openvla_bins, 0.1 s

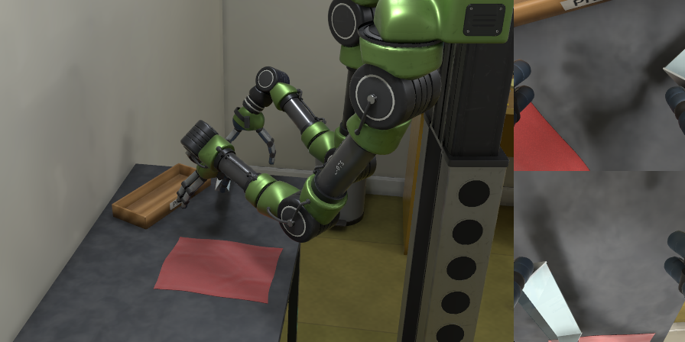R -20 -37 2049, 3 95 32, 99 1 -11, 111, tips 0 -65 145, 12 63 147, -12 63 147. L -142 62 1872, -29 67 68, 79 -23 57, 111, tips 0 65 145, 12 -63 147, -12 -63 147. Base. Camera 1025, 0 -88 -47

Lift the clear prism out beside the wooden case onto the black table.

123 133 119 128 116 122 220 128 128 128 128 128 128 128 128 128 134 135 115 129 118 123 248 128 128 128 128 128 128 128 128 128 128 128 128
